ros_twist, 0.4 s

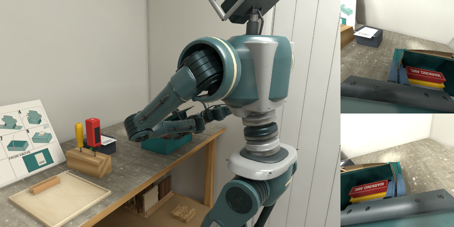R 472 -198 104, 92 15 -36, 16 -99 -1, 2. L 437 19 104, 92 15 -35, 15 -99 -1, 2. Base. Camera -367 804 507, 66 -70 -27, -73 -69 0

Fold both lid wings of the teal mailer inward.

right_twist: {linear: {x: 0.016, y: 0.002, z: 0.053}, angular: {x: -0.13, y: 0.50, z: 0.04}}
right_gripper: {position: 0.013}
left_twist: {linear: {x: 0.017, y: 0.005, z: 0.054}, angular: {x: -0.03, y: 0.51, z: -0.05}}
left_gripper: {position: 0.013}
cmd_vel: {linear: {x: 0.000, y: 0.000}, angular: {z: 0.000}}
